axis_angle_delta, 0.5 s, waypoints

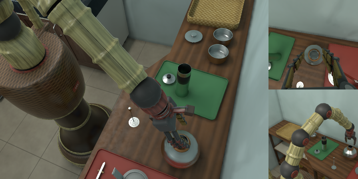R 759 -155 216, 39 5 -92, 15 -99 1, 72. Base. Camera 766 -427 930, -27 47 -84, 94 31 -13

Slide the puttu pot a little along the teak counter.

position: 0.1 -0.4 -2.3; rotation: 0.11 -0.97 -0.23 0.7
base: 0.0 0.0 0.0
